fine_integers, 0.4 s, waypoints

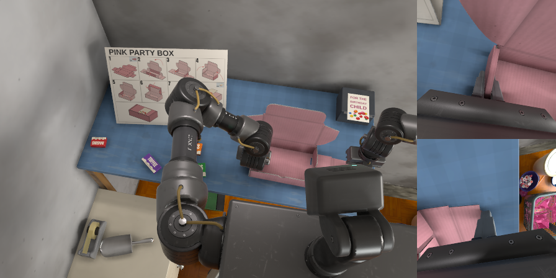R 477 -232 18, 3 0 -100, 2 -100 0, 0. L 479 124 18, 48 -2 -88, -5 -100 0, 9. Base. Camera -80 164 1194, 45 10 -89, 16 -99 -3
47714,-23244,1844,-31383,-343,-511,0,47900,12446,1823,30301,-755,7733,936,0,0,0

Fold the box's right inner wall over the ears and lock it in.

47712,-23648,1718,-31384,-209,-507,0,48152,12572,1186,30260,-651,8029,677,-3,-1,1
